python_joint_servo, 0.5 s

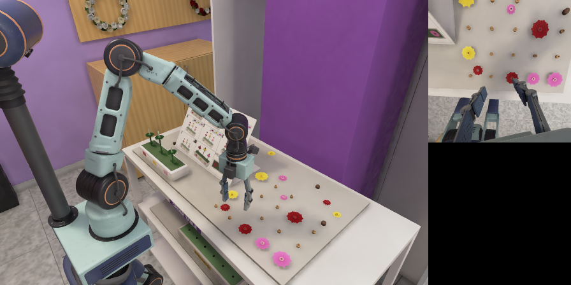R joints -16 21 -51 120 22 49 -63, 381 -183 130, 0 1 -100, 26 -96 -1, 71. Torso joints 374. Base. Camera -136 -698 819, 55 65 -53, 75 -66 -4
arm.servo_j([-0.281, 0.369, -0.888, 2.088, 0.387, 0.861, -1.101])
arm.gripper.move(0.071)
torso.move(0.374)
base.move(0.000, 0.000, 0.000)

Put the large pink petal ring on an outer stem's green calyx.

arm.servo_j([0.096, 0.575, -0.794, 1.898, 0.532, 0.892, -1.423])
